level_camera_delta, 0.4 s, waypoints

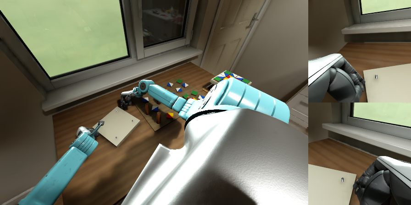R -193 569 496, -37 84 -39, -72 1 70, 0, tips 21 44 80, 17 49 125, 6 43 74. L -306 572 327, 17 85 50, 95 -1 -32, 0, tips 21 -44 80, 16 -53 126, 6 -43 74. Base. Head -57 47. Camera 1383, 0 73 69, 100 0 0

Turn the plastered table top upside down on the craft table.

R493517493499499501500t500500500i501501500m499500500 L509514508502502499500t501499500i501505498m500500500 B500500500
